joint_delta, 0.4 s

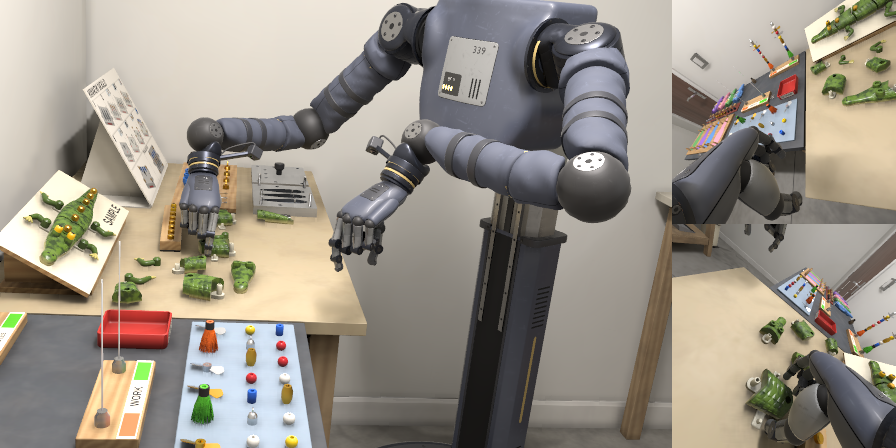R joints 16 41 -18 92 72 -70 -50, 495 -269 23, 0 1 -100, 48 88 0, 41, tips 15 8 124, 15 85 125, 7 44 74, -10 40 66, -22 39 60. L joints 57 41 -87 130 22 -90 88, 420 99 104, 0 0 -100, -100 0 0, 34, tips 15 -13 124, 15 -80 125, 6 -43 74, -10 -41 66, -21 -39 60. Torso joints 795. Base. Camera 1177 1020 527, -58 -76 -29, -81 59 9

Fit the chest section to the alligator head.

R498497498494498505494493t500505500i500494500m500500500r500500500l500500500 Lt500500500i500500500m500499499r500500499l500500500
